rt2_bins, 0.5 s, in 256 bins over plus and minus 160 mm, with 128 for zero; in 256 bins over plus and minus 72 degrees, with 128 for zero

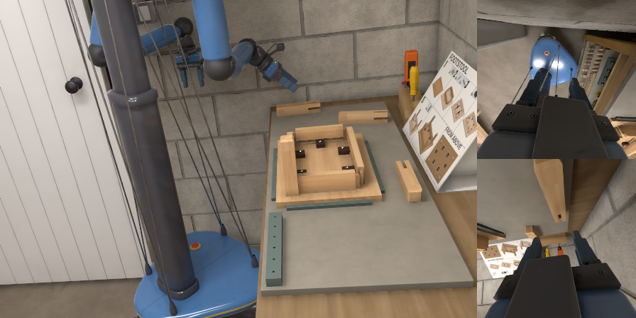R 464 -167 138, 48 -52 -71, 74 67 0, 64. L 241 158 167, 0 0 -100, 57 -82 0, 56. Base. Camera -876 -1396 753, 57 69 -44, 72 -68 -13

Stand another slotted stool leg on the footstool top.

0 128 128 128 128 128 128 82 128 128 128 128 128 128 102 128 128 130
